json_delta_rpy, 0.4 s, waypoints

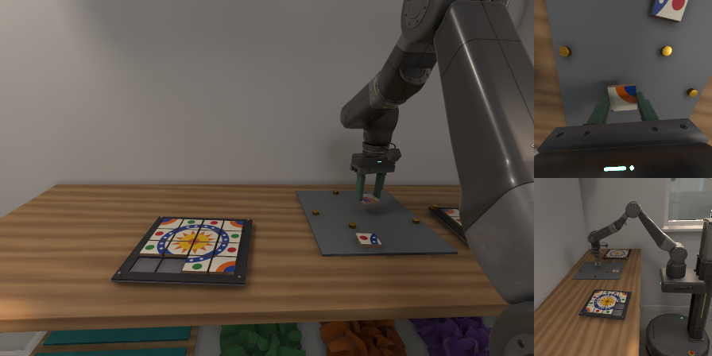R 678 -70 62, 0 -1 -100, -20 98 -1, 47. Base. Camera -71 276 387, 94 -7 -34, -6 -100 3

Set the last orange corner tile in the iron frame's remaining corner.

{"arm": {"position": {"x": -61.4, "y": 139.3, "z": 0.1}, "rotation": {"roll": 0.1, "pitch": 0.3, "yaw": -3.7}, "grip": 0.34}}
